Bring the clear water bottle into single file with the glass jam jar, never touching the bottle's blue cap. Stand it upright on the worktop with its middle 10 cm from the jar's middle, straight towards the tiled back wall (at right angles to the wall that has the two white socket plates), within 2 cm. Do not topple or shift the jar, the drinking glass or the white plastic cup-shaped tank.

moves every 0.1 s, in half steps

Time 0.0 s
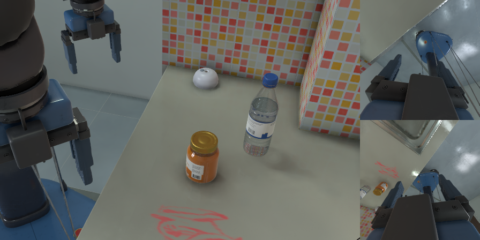C540 R463594323500600500414500449094e402558368 L456625443500600500414500449094e404586501

hold
L516500488498496497500
L541502471494492490500
L568506457490486483500
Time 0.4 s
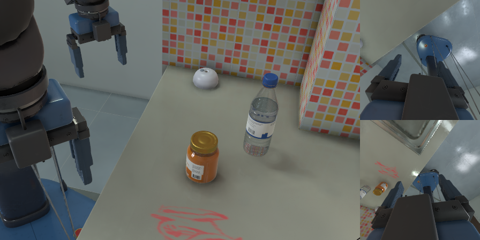C540 R463594323500600500414500449094e402558368 L462625439505600497416503446094e406588498

L588508448487480478500
L596506450486478476500
L594506458485478474500
L590506467484478473500
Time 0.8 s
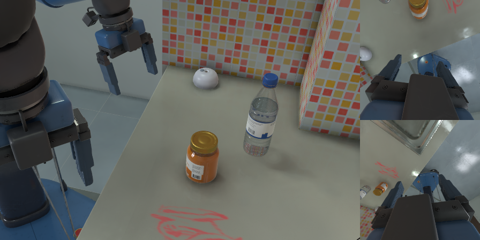C540 R463594323500600500414500449094e402558368 L482627428524596488428510432094e412593489

L588504476484478473500
L583504483485478474500
L582504489485478474500
L578506493484476473500
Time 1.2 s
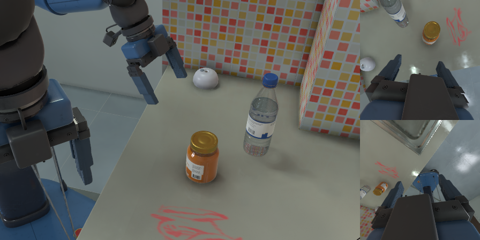C540 R463594323500600500414500449094e402558368 L499628425542589484440513421094e414594484

L575506497484476473500
L571504502484478473500
L569504506485478474500
L565504508485478474500
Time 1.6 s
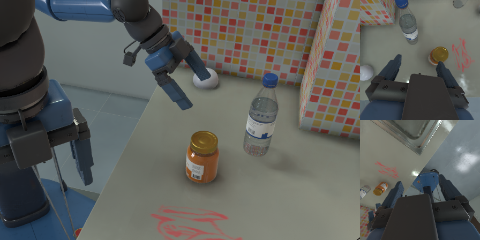C540 R463594323500600500414500449094e402558368 L517629425564575483460513409094e415595482

L562504510484478473500
L559504509484478473500
L559506509485476474500
L556506508485476474500
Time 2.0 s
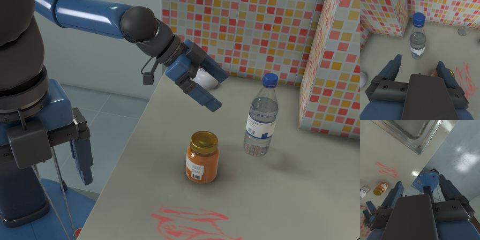C540 R463594323500600500414500449094e402558368 L530630427580559487479507402094e417595479

L551504507485478474500
L541504503488482479500
L531504500491486485500
L518500499494492490500
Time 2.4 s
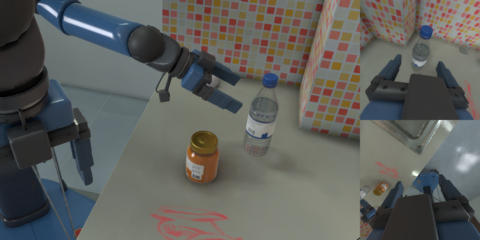C540 R463594323500600500414500449094e402558368 L539631427588546493492501400094e421596477

L504500500
hold
hold
L503500501
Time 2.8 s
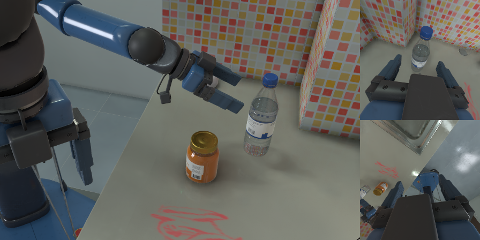C540 R463594323500600500414500449094e402558368 L539631427589546493492500400094e421597476

L518506499
L536514495
L553520492
L562526491
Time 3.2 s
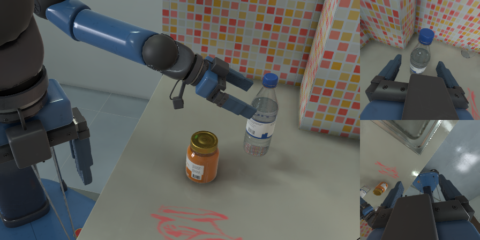C540 R463594323500600500414500449094e402558368 L548635426589545493492500400094e427597472

L557526494
L545520497500500500483
L530514499
L518508499
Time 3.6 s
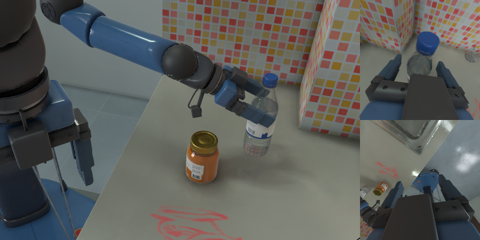C540 R463594323500600500414500449094e402558368 L557639425589545493492500400094e435598467

L507504500
hold
L500500500
hold
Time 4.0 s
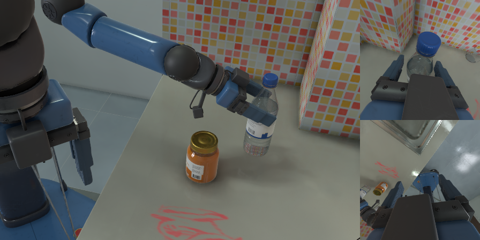C540 R463594323500600500414500449094e402558368 L558639425589545493492500400081e436598466

L500500500500500500473
hold
hold
L500498500
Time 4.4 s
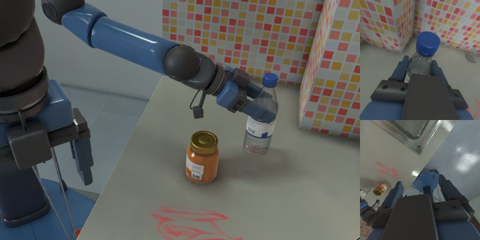C540 R463594323500600500414500449094e402558368 L558639425589545493492500400058e436598466

L500490500
L500478500
L500464500499500498496
L498458501
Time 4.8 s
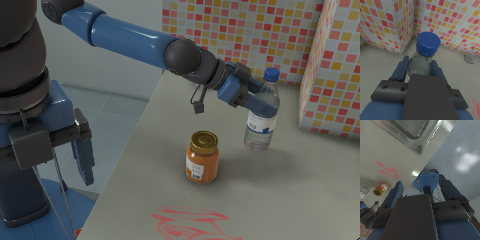C540 R464594323500600500414500449094e402558368 L558636425589546493492500400058e436598466

L498460501
L497466499
L499480498500500500500
L500492500
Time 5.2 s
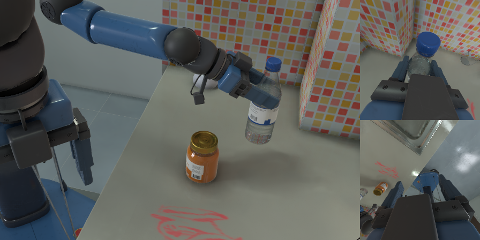C540 R463594323500600500414500449094e402558368 L558629424589546493492500400057e435598467

hold
hold
L498498501
hold
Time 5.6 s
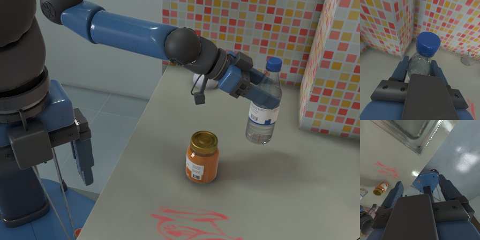C540 R463594323500600500414500449094e402558368 L558630425589546493492500400057e435598467

hold
hold
hold
L494496485499496498500
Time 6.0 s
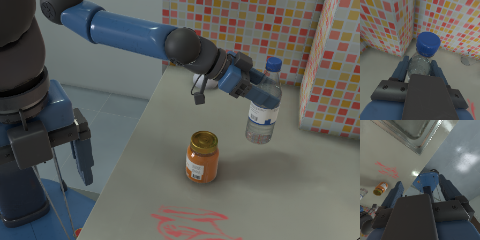C540 R463594323500600500414500449094e402558368 L558630425589546493492500400057e435598467

L485496467499492498500
L478498448500486500500
L474498436500478500500
L471498431500472500500
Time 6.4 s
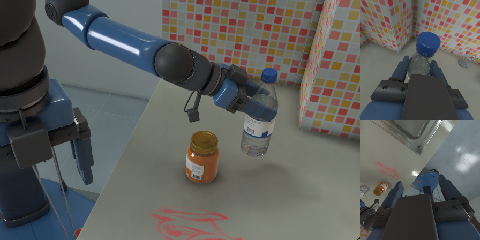C540 R463594323500600500414500449094e402558368 L553630413589545506507500400057e439598463

L472498433500470500500
L474508436500470500500
L475520443499476498500
L483532464499486498500
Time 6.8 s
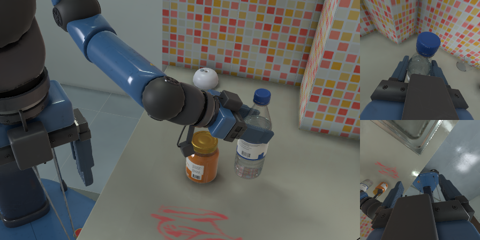C540 R463594323500600500414500449094e402558368 L547633399586545523526500404057e448595450

L492538486
L496532500
L497518502
L498508501
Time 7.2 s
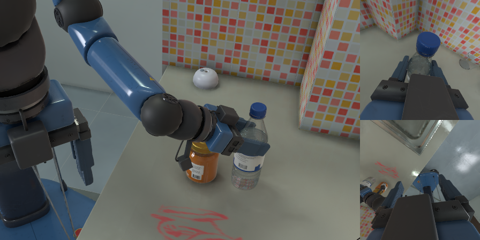C540 R463594323500600500414500449094e402558368 L547639399586545524527500404057e449594447

hold
hold
hold
L500500500498500501520
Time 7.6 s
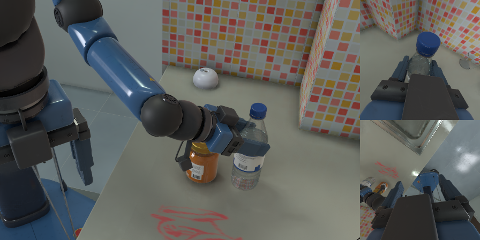C540 R463594323500600500414500449094e402558368 L547639399586545524527500404057e450594447

hold
L498500501500500500500
hold
hold
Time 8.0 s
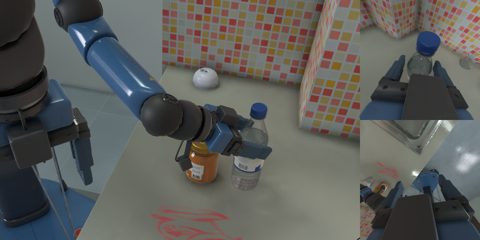C540 R463594323500600500414500449094e402558368 L547640399586545524527500404077e450594447

hold
L492494498
L477486493
L456476489
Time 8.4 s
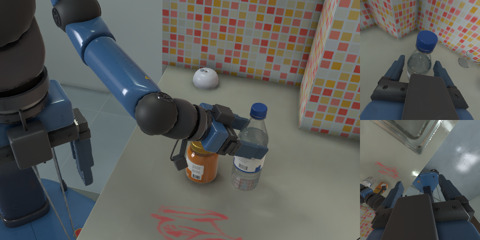C540 R463594323500600500414500449094e402558368 L543638397586545524527500404077e448594447

L437464484
L427454479500500500516
L424450478
L430454481
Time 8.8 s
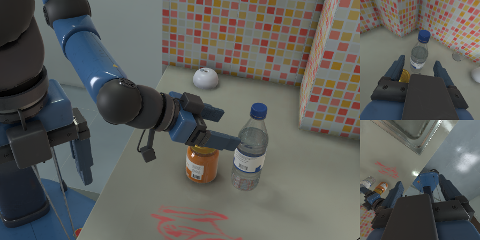C540 R463594323500600500414500449094e402558368 L527628393586545524527500404077e442596451

L447462485
L467476492
L486490497
hold
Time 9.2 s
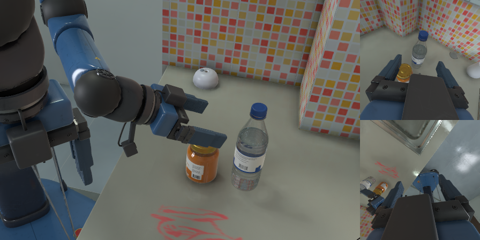C540 R463594323500600500414500449094e402558368 L521623391586545524527500404093e440596452

hold
hold
hold
hold
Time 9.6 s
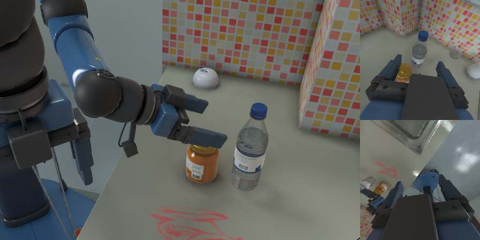C540 R463594323500600500414500449094e402558368 L521623391586545524527500404093e440596451

hold
hold
hold
hold
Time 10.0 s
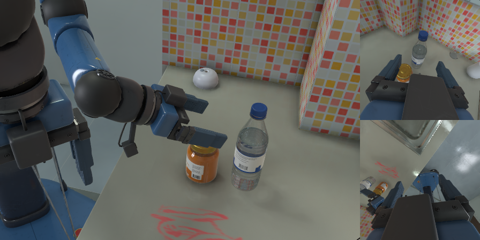C540 R463594323500600500414500449094e402558368 L521623391586545524527500404093e440596451

hold
hold
hold
hold
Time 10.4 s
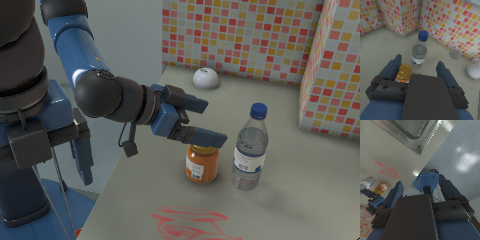C540 R463594323500600500414500449094e402558368 L521623391586545524527500404093e441596451

hold
hold
hold
hold
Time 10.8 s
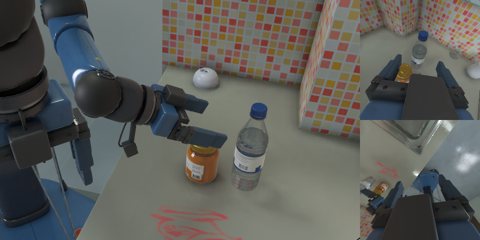C540 R463594323500600500414500449094e402558368 L521623391586545524527500404093e440596451

done
